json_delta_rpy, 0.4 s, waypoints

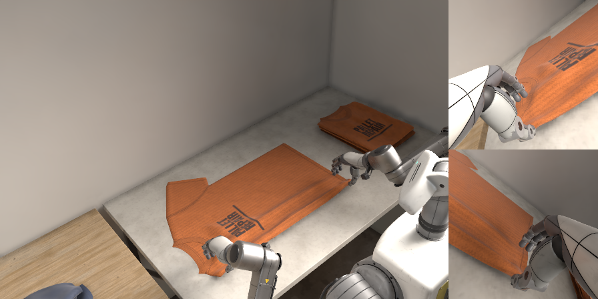R 540 -290 48, 24 0 -97, 97 2 24, 54, tips 13 16 134, 25 86 135, 6 86 135, -11 86 132. L 533 303 51, 24 0 -97, -97 0 -24, 54, tips 13 -16 134, 25 -86 135, 7 -86 135, -11 -86 131. Base. Camera -274 799 1195, 66 -45 -60, -61 -79 -8

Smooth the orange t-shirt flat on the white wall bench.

{"right": {"position": {"x": 48.0, "y": -3.1, "z": 48.2}, "rotation": {"roll": 0.2, "pitch": 9.4, "yaw": -0.5}, "grip": 0.53, "thumb": {"thumb_x": 0.3, "thumb_y": -0.5, "thumb_z": -0.5}, "middle": {"middle_x": 0.1, "middle_y": -0.7, "middle_z": -0.4}, "ring": {"ring_x": 0.0, "ring_y": 0.2, "ring_z": 0.0}}, "left": {"position": {"x": 49.9, "y": 0.3, "z": 47.0}, "rotation": {"roll": 0.2, "pitch": 8.9, "yaw": 0.0}, "grip": 0.53, "thumb": {"thumb_x": 0.4, "thumb_y": 0.5, "thumb_z": 0.3}, "index": {"index_x": 0.3, "index_y": -0.5, "index_z": 0.2}, "middle": {"middle_x": 0.0, "middle_y": -0.5, "middle_z": 0.0}, "ring": {"ring_x": -0.3, "ring_y": -0.5, "ring_z": -0.3}}}
